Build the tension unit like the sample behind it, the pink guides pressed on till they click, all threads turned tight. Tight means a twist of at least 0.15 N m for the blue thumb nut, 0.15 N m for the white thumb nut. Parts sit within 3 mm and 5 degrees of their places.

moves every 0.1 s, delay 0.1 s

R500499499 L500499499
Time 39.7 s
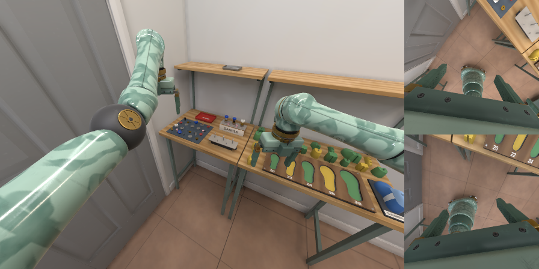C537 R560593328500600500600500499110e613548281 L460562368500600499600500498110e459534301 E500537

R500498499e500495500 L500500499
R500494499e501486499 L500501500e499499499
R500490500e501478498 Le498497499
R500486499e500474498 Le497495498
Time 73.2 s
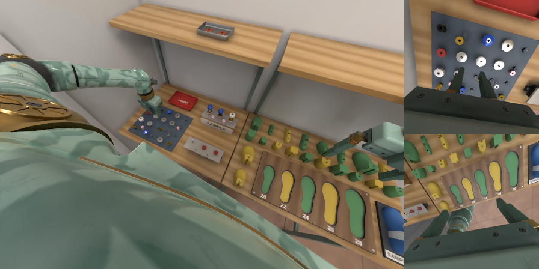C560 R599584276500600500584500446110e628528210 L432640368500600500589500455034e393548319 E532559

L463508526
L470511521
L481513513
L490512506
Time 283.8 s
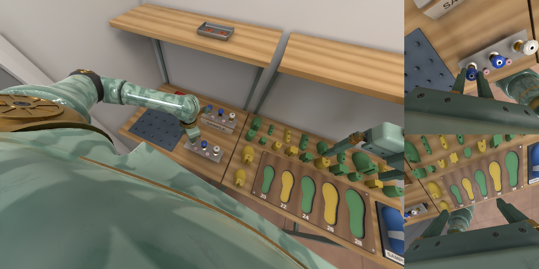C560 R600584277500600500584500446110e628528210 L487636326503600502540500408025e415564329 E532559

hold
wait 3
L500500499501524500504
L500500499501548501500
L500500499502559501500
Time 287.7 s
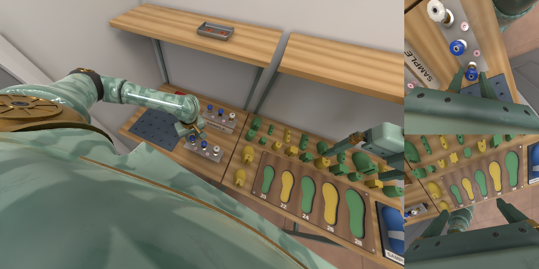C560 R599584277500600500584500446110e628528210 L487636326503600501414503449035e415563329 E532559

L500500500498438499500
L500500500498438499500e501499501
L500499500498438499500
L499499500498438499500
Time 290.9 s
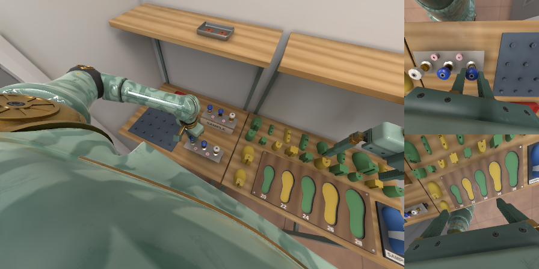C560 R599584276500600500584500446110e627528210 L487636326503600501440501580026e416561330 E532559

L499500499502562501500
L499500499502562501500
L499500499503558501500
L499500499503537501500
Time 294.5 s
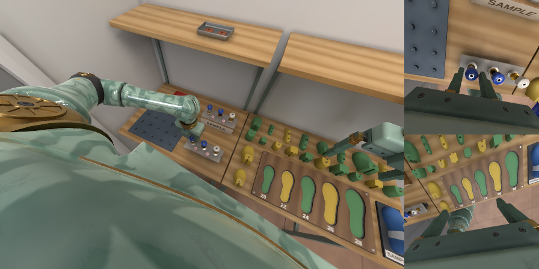C560 R599584277500600500584500446110e628528210 L487636326503600501597498475035e415565328 E532559

L500500500498446499485
L500500500500488500500
L500500500501533501500
L499499499502557501500
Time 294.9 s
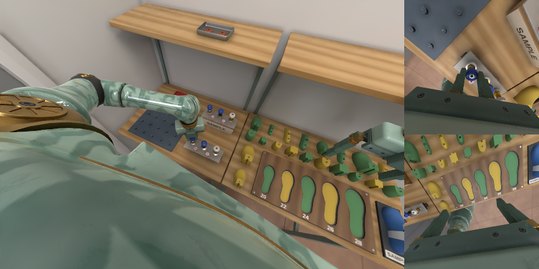C560 R599584276500600500584500446110e627528210 L487636326503600501600498496026e415566328 E532559

L500499499502562501500e501495503
L500499499502562501500
L500499499502562501492
L500499499502562501500
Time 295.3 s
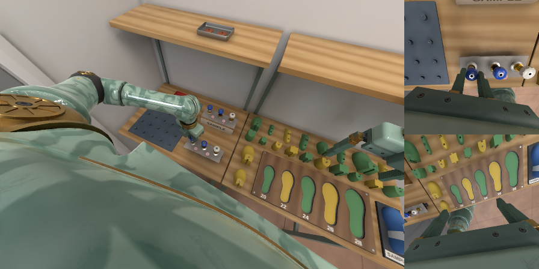C560 R600585277500600500584500446110e628528210 L487637326503600501560499420026e415564328 E532559

L500499499502562501500
L500499499502562501500
L500499499503562501500
L500499499503562501500
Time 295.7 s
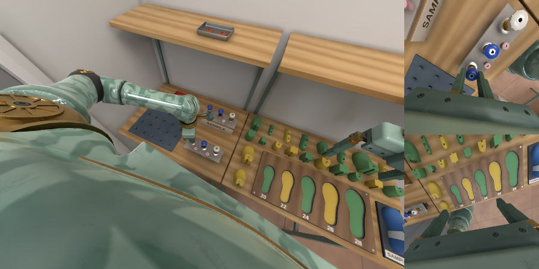C560 R600585276500600500584500446110e628528210 L487637326503600501474501403026e415563329 E532559

L500499499503562501500
L500499499503562501500
L500499499503562501500
L500500499503562500500
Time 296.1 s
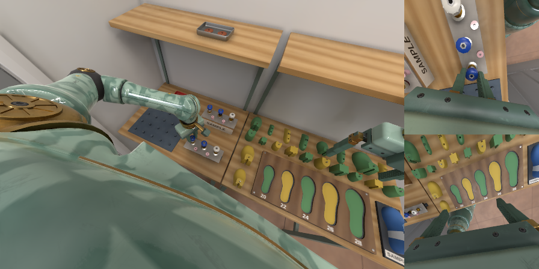C560 R599585276500600500584500446110e627528210 L487637326502600501414502450026e416563329 E532559

L500500499502561500500
L500499499502561500500
L499499499502562500500
L499499499502562500500
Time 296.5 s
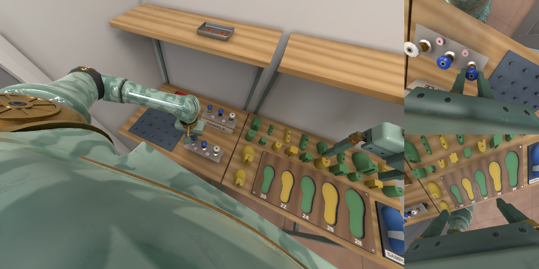C560 R599585276500600500584500446110e627528210 L487637326503600501411502546026e416562330 E532559

L499499499502562501500
L499500499502562501500
L499499499502562501500
L499499499502562501500
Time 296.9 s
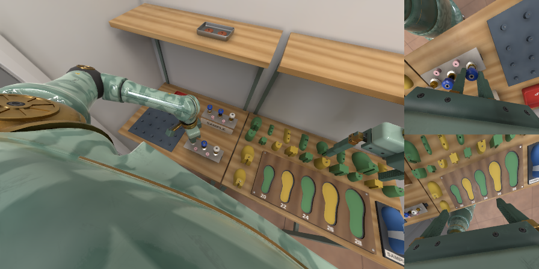C560 R600585277500600500584500446110e628529210 L487637326503600501481500598026e416561330 E532559

L500499499502558501500
L500499499502537501500
hold
hold
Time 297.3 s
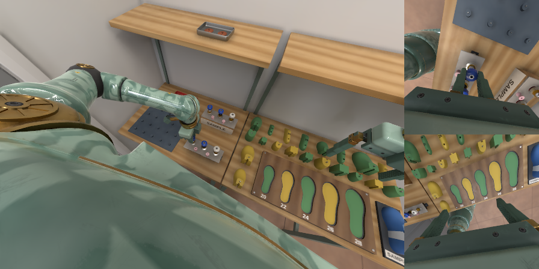C560 R600585276500600500584500446110e628528210 L487637326503600501534498594025e416561330 E532559

L500499499501500500500
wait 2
L500499499500475500510
L500499499499450500500
L500499499499439499500
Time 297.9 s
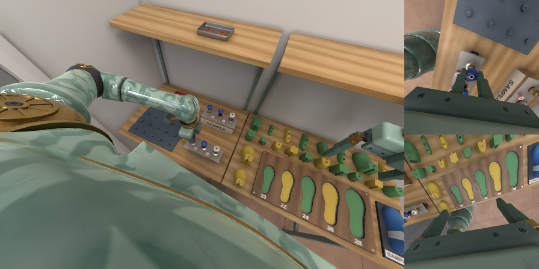C560 R600585276500600500584500446110e628528210 L487637326503600501523499597030e416561330 E532559

L500500500499438499500
L500500500498438499500
L500500500498438499500
L500500500498438500500
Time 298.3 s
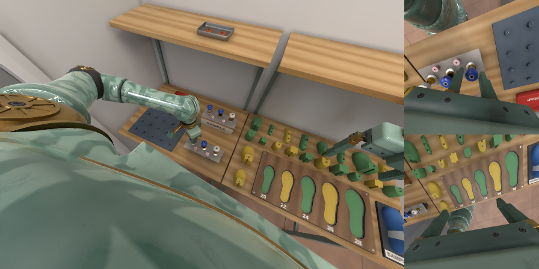C560 R600585277500600500584500446110e628529210 L487637326503600501430502572035e416562330 E532559

L500499500498439500500
L500499500499439499500
L499500499499438499500e500499501
L500500499498438499500
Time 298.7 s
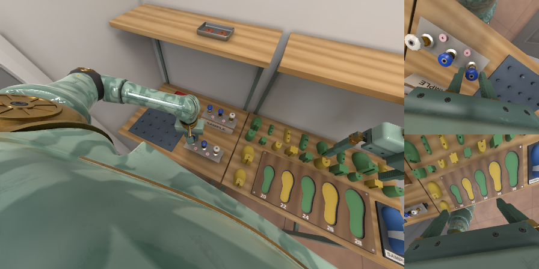C560 R599585277500600500584500446110e628529210 L487637326503600501400503502035e416563329 E532559

L500499500498438499500
L500499500498439499500
L499500500498439499500
L500500500498438499500
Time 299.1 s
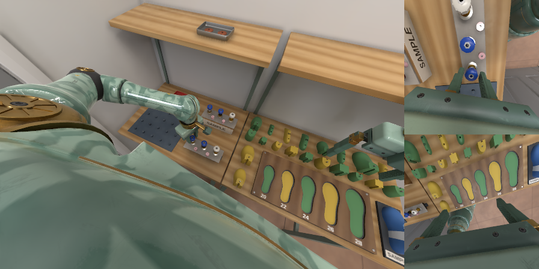C560 R599584276500600500584500446110e628528210 L487636326503600501445503417035e415563329 E532559

L500500500498438499500
L500500499498438499500
L500500499498438499500
L500499500498439499500
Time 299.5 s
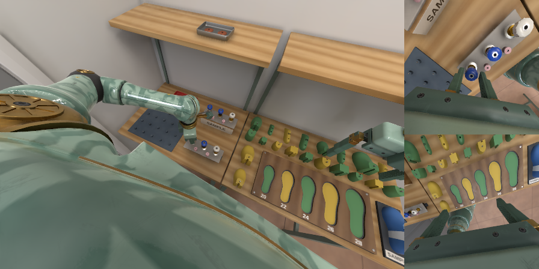C560 R599584276500600500584500446110e627528210 L487637326503600502531501405035e415564328 E532559

L500499500498439499500
L500500500498438499500
L500500499498438499500
L500500500498438499500
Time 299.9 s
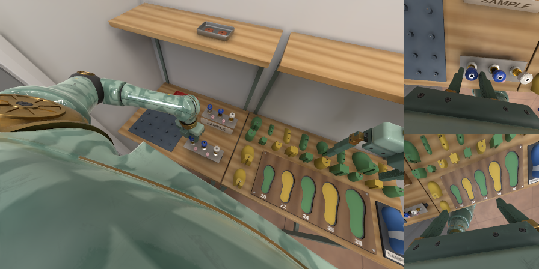C560 R599584276500600500584500446110e628528210 L487637326503600502593498465035e415565328 E532559

L500499500498447499486
L499500500499488500500
L499500499501533500500
L499500499502557501500
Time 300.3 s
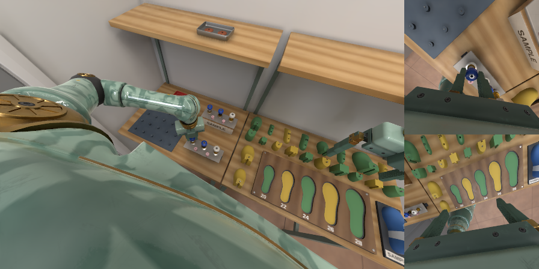C560 R599584276500600500584500446110e628528210 L487636326503600501599497514027e415566328 E532559

L500500499502562501500
L500499499502562501490
L500499499502561501500
L500499499502562501500
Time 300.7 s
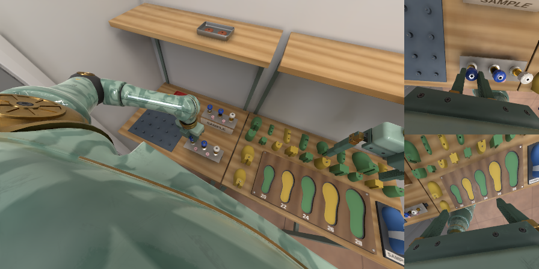C560 R599584276500600500584500446110e628528210 L487637326503600501568499427027e415565328 E532559

L500500499503562501500
L500500499503562501500
L500499499503562501500
L500499499503562501500
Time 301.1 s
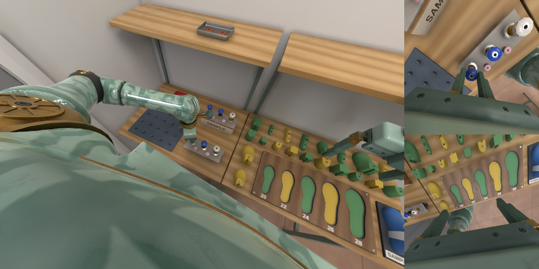C560 R599584276500600500584500446110e628528210 L487637326503600500486501401027e415564329 E532559

L500499499503561501500
L500499499503561500500
L500499499503562500500
L500499499503562500500
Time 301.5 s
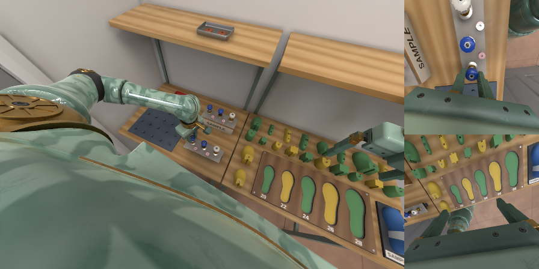C560 R599584276500600500584500446110e627528210 L487637326502600500414502449027e416563329 E532559

L500499499503562500500e500495502
L500499499502562500500
L500499499502562500500
L499499499502562500500
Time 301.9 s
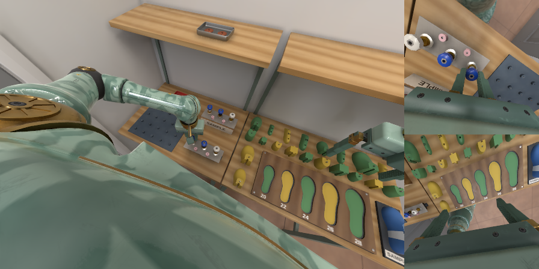C560 R600585277500600500584500446110e628529210 L487637326502600501407502535027e416562330 E532559

L499499499502562501500
L499499499502561501500
L499499499503561501500
L499500499503562501500
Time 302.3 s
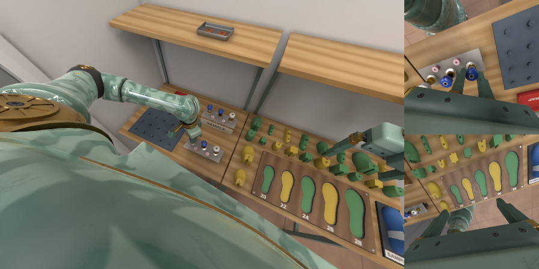C560 R599585276500600500584500446110e627528210 L487637326503600501458501591027e416561330 E532559

L499500499503558501500
L499500499502537501500
hold
L499499499501503500500
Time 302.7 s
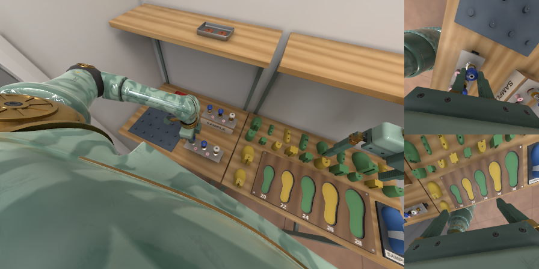C560 R599585277500600500584500446110e627528210 L487637326503600500533499594027e416561331 E532559

hold
hold
L499499499500474500510
L499499499499450500509
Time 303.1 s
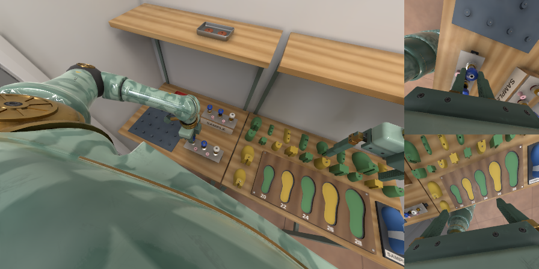C560 R599585276500600500584500446110e627528210 L487637326503600500532499595028e416561331 E532559

L500499500499439499500
L500500500499438499500
L500500500499438499500
L500500500499438500500
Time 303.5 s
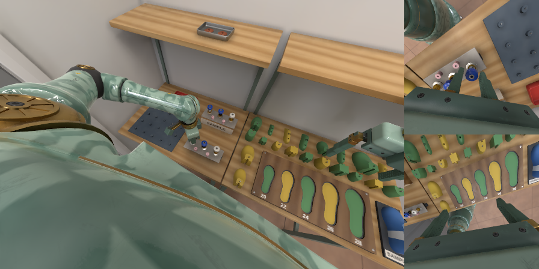C560 R600585277500600500584500446110e628529210 L487637326503600501457500590035e416561330 E532559

L500500500498438499500
L500500500498438499500
L500499500498439499500
L500499499498439499500
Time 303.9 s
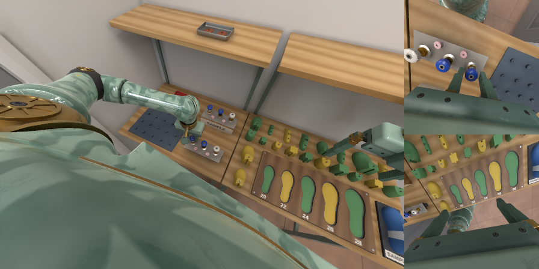C560 R600585277500600500584500446110e628529210 L487637326503600501403503523035e416563330 E532559

L500500499498438499500
L500500500498438500500
L500500500498438500500
L500500500498439499500
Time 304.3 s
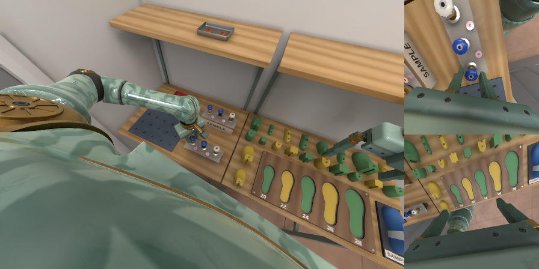C560 R600585277500600500584500446110e628529210 L487637326503600501421503439035e416564329 E532559

L499499500498439499500
L499499500498438499500
L500500499498438499500e501500501
L500500499498438500500
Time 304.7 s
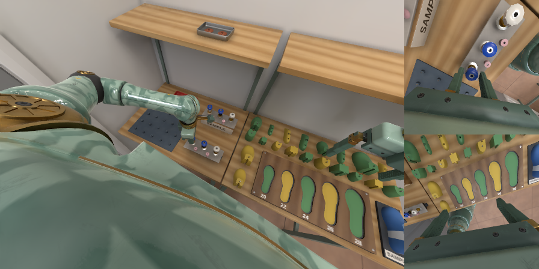C560 R600585277500600500584500446110e628529210 L487637326503600501510501400035e415564328 E532559

L500499500498439500500
L500499500498439499500
L500500499499438499500
L500500499499438499500
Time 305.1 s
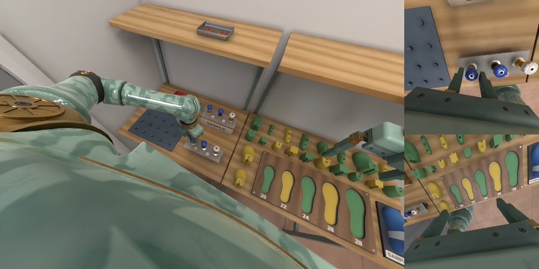C560 R599584276500600500584500446110e628528210 L487637326503600501584498445035e415565328 E532559

L500500500498438499500
L500499501498446499485
L499500500500488500500
L499500499501533500500
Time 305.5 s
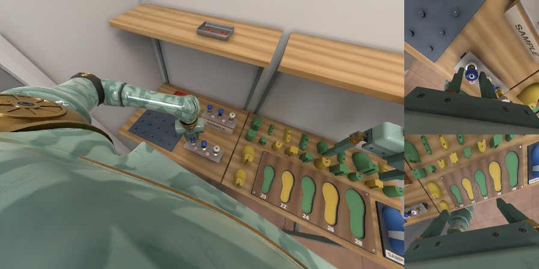C560 R599584276500600500584500446110e628528210 L487637326503600501599497517033e415565328 E532559

L500500499502557501500
L500500499502562501500
L500500499502562501492
L500500499501562501500
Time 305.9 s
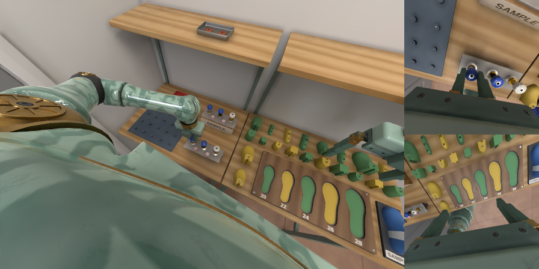C560 R599584276500600500584500446110e628528210 L487637326503600502583499444026e415565328 E532559

L500500500501562501504
L500500500502562501500
L500500499503562501500
L500500499503562501500
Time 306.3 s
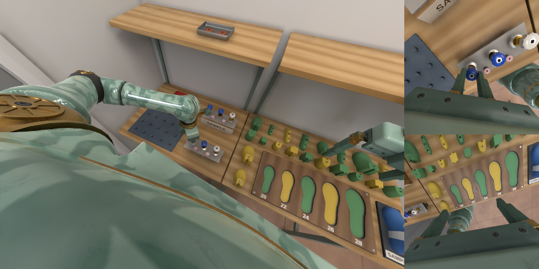C560 R599584276500600500584500446110e628528210 L487637326503600501520500402025e415564328 E532559

L500500499503561501500
L500500499503561501500
L500500499503562501500
L500500499503562500500
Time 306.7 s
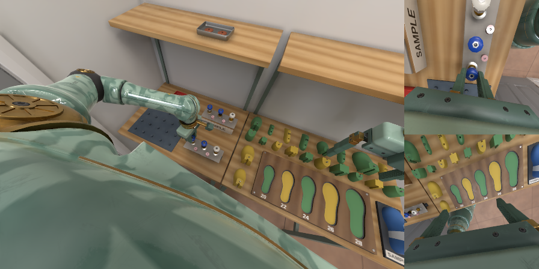C560 R599584276500600500584500446110e628528210 L487637326503600501436502423025e415563329 E532559

L500500499502562500500
L500500499502562500500
L500500498503562500500
L500500498503562500500
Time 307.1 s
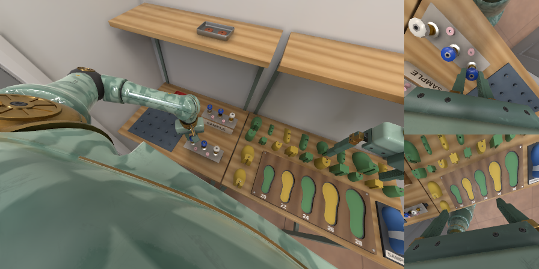C560 R599584276500600500584500446110e628528210 L487637326503600500400503502025e416563330 E532559

L499500498502561501500
L499500498502561501500
L499500499502562501500
L499500499502562501500
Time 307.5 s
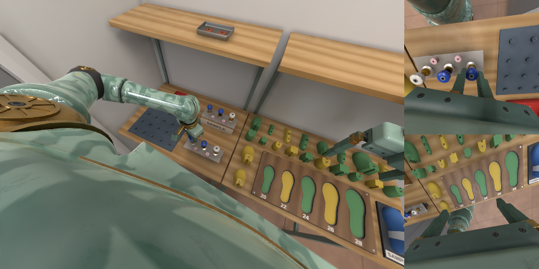C560 R599584276500600500584500446110e627528210 L487637326503600501448501585025e416562330 E532559

L499500499503562501500
L499499499503558501500e503495503
L499499499502537501500
L499499499501514501500
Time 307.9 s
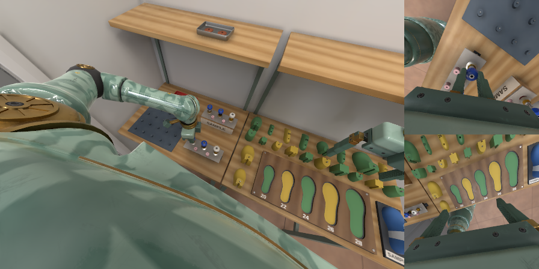C560 R599584276500600500584500446110e627528210 L487637326503600500529499596025e416560331 E532559

hold
hold
L499499499500476500510
L499499499500452500500
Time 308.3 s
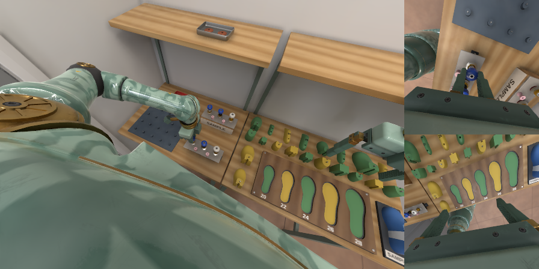C560 R599584276500600500584500446110e627528210 L487637326503600500534498594025e416560331 E532559

L499499500499441500500
L500500500498441499500
L500500501498440499500
L500500500499440500500
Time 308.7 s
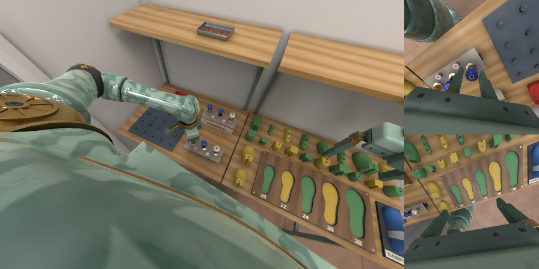C560 R599584276500600500584500446110e628528210 L487637326503600501450501587035e416561330 E532559

L500500499499441500500
L500499499499449499486
L500499500500488499500
L500500500501532500500
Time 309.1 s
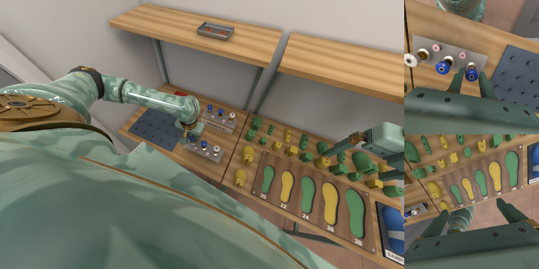C560 R599584276500600500584500446110e627528210 L487637326503600502405502533025e416562330 E532559

L500500500501555501493
L500500500502559501500
L500500500502560501500
L500500500503560501500
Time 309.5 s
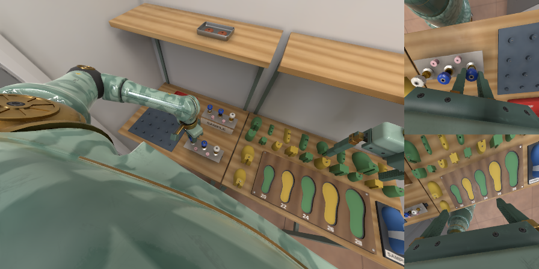C560 R600584276500600500584500446110e628528210 L487637326503600501442501581025e416561330 E532559

L500500500500498500500
hold
L500499499499483500504
hold
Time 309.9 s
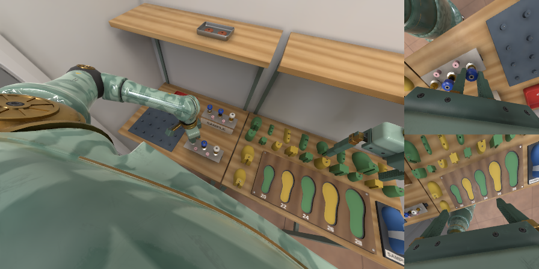C560 R599584277500600500584500446110e628528210 L487637326503600501459500591025e416561330 E532559

hold
L500499499500516500500
L500499499501530500500
L500499499501525500500
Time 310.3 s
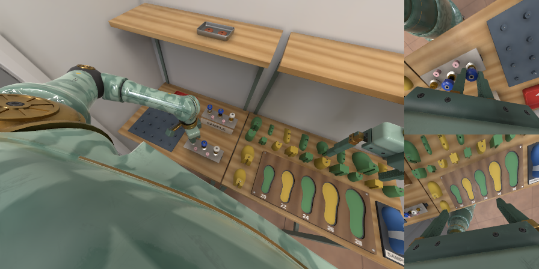C560 R599584276500600500584500446110e628528210 L487637326503600501465500594025e416561330 E532559

hold
hold
L500499499500502500500
hold
hold
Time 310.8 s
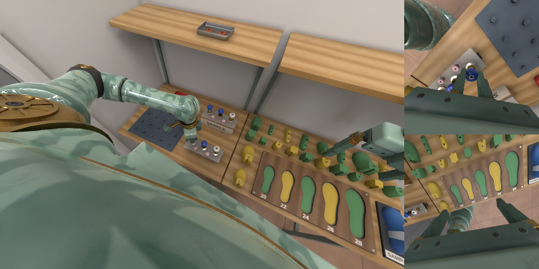C560 R599584276500600500584500446110e628528210 L487637326503600501485500599025e416561330 E532559

L500499499500502500510
hold
hold
L500500500
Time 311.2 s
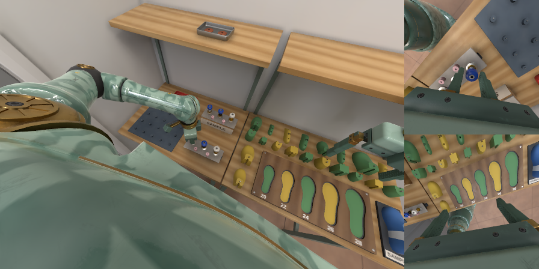C560 R599584277500600500584500446110e628528210 L487637326503600501487500599035e416561331 E532559

hold
hold
hold
L500491500
L499481500500499500535
